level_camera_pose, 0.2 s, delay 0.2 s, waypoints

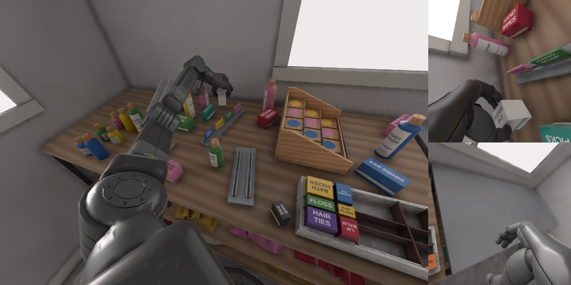R 571 214 -67, -1 100 0, 95 0 32, 56, tips 15 11 124, 24 82 125, 6 82 125, -10 40 66, -21 39 59. L 0 407 767, 0 86 50, -100 -1 2, 36, tips 15 -21 124, 23 -72 125, 6 -72 125, -10 -40 61, -21 -40 55. Base. Head 52 40. Camera 497, -7 70 71, 99 10 0
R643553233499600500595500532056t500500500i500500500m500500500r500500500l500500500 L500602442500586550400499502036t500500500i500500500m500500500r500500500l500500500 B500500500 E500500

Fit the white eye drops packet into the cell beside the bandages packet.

R643554233l500500499 L501583427489582556404476516022t501491498i499506499m500504499r500499497l500499498 E499500
